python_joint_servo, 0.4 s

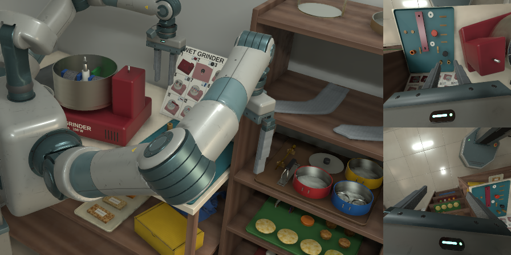R joints -2 121 29 108 -51 102 -149, 400 -452 385, 0 0 -100, 0 100 0, 128. L joints 123 30 -107 95 -62 89 -92, 596 145 266, -1 0 -100, -46 89 1, 42. Torso joints 625. Base. Camera -260 -1080 1012, 54 66 -53, 80 -60 7
right.servo_j([-0.027, 2.119, 0.505, 1.888, -0.890, 1.778, -2.597])
right.gripper.move(0.128)
left.servo_j([2.140, 0.517, -1.868, 1.650, -1.080, 1.547, -1.611])
left.gripper.move(0.042)
torso.move(0.625)
base.move(0.000, 0.000, 0.000)

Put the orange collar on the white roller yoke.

right.servo_j([-0.026, 2.119, 0.505, 1.888, -0.889, 1.778, -2.597])
left.servo_j([2.003, 0.332, -1.883, 1.556, -1.164, 1.426, -1.585])
